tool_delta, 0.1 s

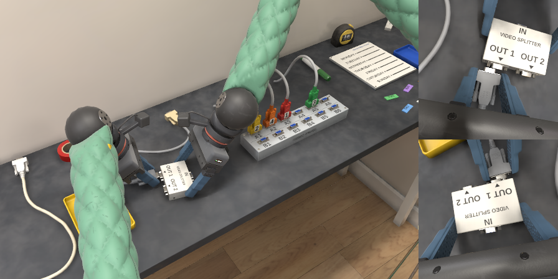R -64 714 619, -55 81 -18, -30 0 95, 89. L -145 716 625, 47 87 17, 34 0 -94, 33. Camera 734, -1 69 72, 100 1 0

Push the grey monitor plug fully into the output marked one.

R500500500500500500490 L499502496499500501490
